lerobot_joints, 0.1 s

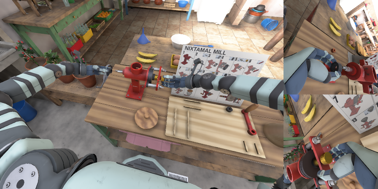R joints 118 33 40 101 -7 -16 68, 543 -6 177, 0 100 0, 44 0 -90, 49, tips 13 8 105, 17 71 105, 3 69 105, -10 70 102. L joints 101 73 61 83 11 -48 15, 542 307 169, 0 -100 0, -77 0 64, 21, tips 13 -21 104, 21 -55 105, 4 -54 106, -9 -36 46. Torso joints 684. Base. Camera 125 18 606, 56 13 -82, 23 -97 0
{"right_j1.pos": 117.6, "right_j2.pos": 33.4, "right_j3.pos": 40.1, "right_j4.pos": 100.6, "right_j5.pos": -6.9, "right_j6.pos": -16.4, "right_j7.pos": 67.5, "right_grip.pos": 61, "right_thumb_x.pos": 12.8, "right_thumb_y.pos": 8.3, "right_thumb_z.pos": 104.5, "right_index_x.pos": 17.2, "right_index_y.pos": 70.8, "right_index_z.pos": 105.3, "right_middle_x.pos": 3.0, "right_middle_y.pos": 69.5, "right_middle_z.pos": 104.9, "right_ring_x.pos": -10.3, "right_ring_y.pos": 69.7, "right_ring_z.pos": 101.8, "left_j1.pos": 101.3, "left_j2.pos": 73.4, "left_j3.pos": 60.8, "left_j4.pos": 83.0, "left_j5.pos": 10.6, "left_j6.pos": -47.8, "left_j7.pos": 15.3, "left_grip.pos": 26, "left_thumb_x.pos": 12.8, "left_thumb_y.pos": -21.0, "left_thumb_z.pos": 104.4, "left_index_x.pos": 20.8, "left_index_y.pos": -55.2, "left_index_z.pos": 105.1, "left_middle_x.pos": 4.5, "left_middle_y.pos": -54.4, "left_middle_z.pos": 105.6, "left_ring_x.pos": -8.8, "left_ring_y.pos": -36.4, "left_ring_z.pos": 46.4, "t1.pos": 683.6, "forward.pos": 0.0, "left.pos": 0.0, "turn_left.pos": 0.0}

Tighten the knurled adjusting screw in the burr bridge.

{"right_j1.pos": 114.2, "right_j2.pos": 34.5, "right_j3.pos": 37.9, "right_j4.pos": 104.1, "right_j5.pos": -16.6, "right_j6.pos": -1.6, "right_j7.pos": 47.5, "right_grip.pos": 54, "right_thumb_x.pos": 12.8, "right_thumb_y.pos": 14.3, "right_thumb_z.pos": 104.5, "right_index_x.pos": 17.2, "right_index_y.pos": 66.8, "right_index_z.pos": 105.3, "right_middle_x.pos": 3.0, "right_middle_y.pos": 68.4, "right_middle_z.pos": 104.9, "right_ring_x.pos": -10.4, "right_ring_y.pos": 66.6, "right_ring_z.pos": 101.8, "left_j1.pos": 101.3, "left_j2.pos": 73.4, "left_j3.pos": 60.8, "left_j4.pos": 82.9, "left_j5.pos": 10.6, "left_j6.pos": -47.8, "left_j7.pos": 15.4, "left_grip.pos": 8, "left_thumb_x.pos": 14.7, "left_thumb_y.pos": -37.9, "left_thumb_z.pos": 99.4, "left_index_x.pos": 19.0, "left_index_y.pos": -45.9, "left_index_z.pos": 102.5, "left_middle_x.pos": 4.5, "left_middle_y.pos": -46.8, "left_middle_z.pos": 102.9, "left_ring_x.pos": -8.8, "left_ring_y.pos": -36.4, "left_ring_z.pos": 46.3, "t1.pos": 683.7, "forward.pos": 0.0, "left.pos": 0.0, "turn_left.pos": 0.0}
